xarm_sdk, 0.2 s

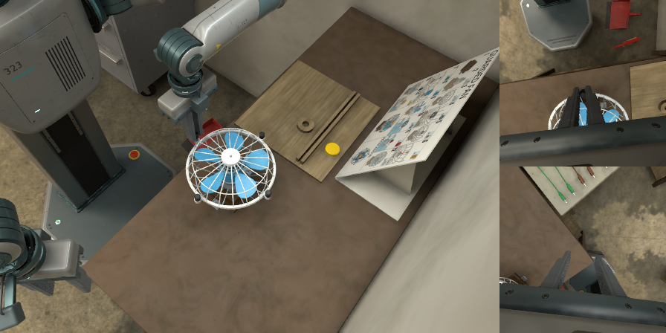R 510 -270 239, 0 0 -100, -72 -70 0, 51. L 410 145 144, 1 -1 -100, 2 100 -1, 13. Base. Camera 841 -210 952, -29 40 -87, 78 63 3
right.set_servo_cartesian([510.4, -269.9, 238.6, -179.9, 0.1, -45.7])
right.set_gripper_position(341)
left.set_servo_cartesian([410.4, 145.4, 144.5, -179.7, 0.4, 178.9])
left.set_gripper_position(85)
base.move(0.0, 0.0, 0.0)

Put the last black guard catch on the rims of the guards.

right.set_servo_cartesian([510.5, -270.0, 238.5, -179.9, 0.0, -45.7])
left.set_servo_cartesian([410.1, 145.6, 135.8, -179.6, 0.5, 178.9])
left.set_gripper_position(0)
base.move(0.1, 0.0, 0.0)
